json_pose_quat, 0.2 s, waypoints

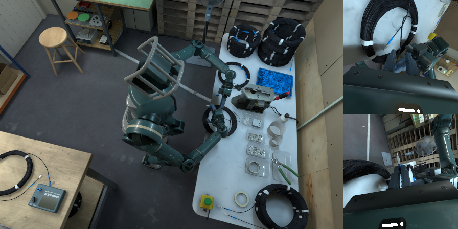R 375 165 835, -40 88 -27, -1 29 96, 6. L 436 182 846, -3 -77 -63, 7 -63 77, 26. Base. Camera 276 -542 2053, -11 43 -90, 97 24 0
{"right": {"position": [0.375, 0.165, 0.835], "rotation": [0.163, 0.124, -0.786, -0.583], "gripper": 0.006}, "left": {"position": [0.436, 0.182, 0.846], "rotation": [0.427, 0.903, 0.026, -0.027], "gripper": 0.026}, "base": [0.000, 0.000, 0.000]}

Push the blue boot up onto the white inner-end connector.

{"right": {"position": [0.376, 0.165, 0.835], "rotation": [0.164, 0.125, -0.789, -0.579]}, "left": {"position": [0.433, 0.209, 0.861], "rotation": [0.385, 0.922, 0.046, -0.017]}}
